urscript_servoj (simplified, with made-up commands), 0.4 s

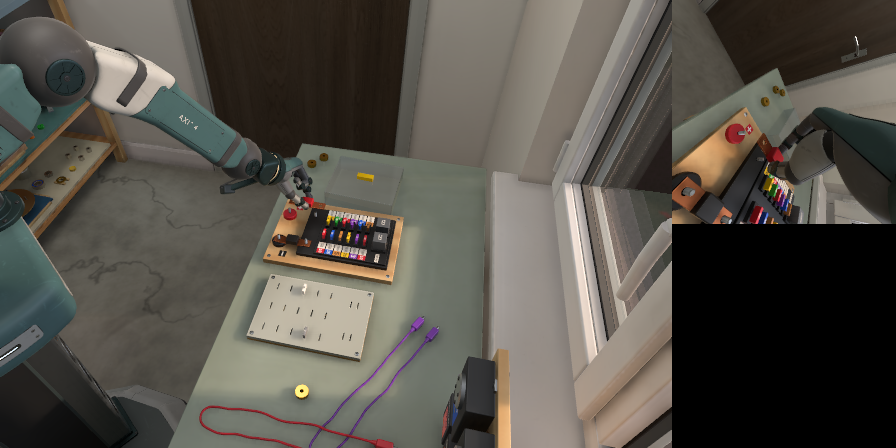R joints -93 63 84 -11 -40, 31 684 785, 37 26 -89, -56 83 1, 6, tips 16 31 124, 16 61 125, 7 45 63. Torso joints 645. Base. Camera 650 217 1533, -51 45 -73, 67 74 -1
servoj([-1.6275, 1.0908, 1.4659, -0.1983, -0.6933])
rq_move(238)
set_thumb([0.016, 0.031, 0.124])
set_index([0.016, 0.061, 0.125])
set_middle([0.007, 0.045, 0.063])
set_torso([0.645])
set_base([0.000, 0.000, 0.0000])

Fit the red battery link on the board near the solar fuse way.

servoj([-1.6535, 1.1537, 1.4385, -0.2408, -0.6975])
rq_move(255)
set_thumb([0.017, 0.045, 0.120])
set_index([0.018, 0.048, 0.122])
set_base([0.000, 0.000, -0.0001])
